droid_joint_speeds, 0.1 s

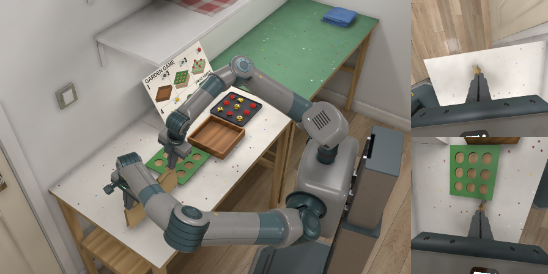R joints 120 2 -106 84 -71 80 1, 617 82 144, 20 -5 -98, -95 23 -21, 2. L joints -48 138 48 93 115 -68 -65, 677 317 143, 20 -5 -98, 95 -23 21, 2. Torso joints 503. Base. Camera 26 1073 1390, 29 -66 -69, -92 -39 -2

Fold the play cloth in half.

[0.00, 0.00, 0.00, 0.00, 0.00, 0.00, 0.00, 0.96, 0.00, 0.00, 0.00, -0.01, 0.00, 0.00, -0.01, 0.96, 0.000, 0.000, 0.000, 0.00]
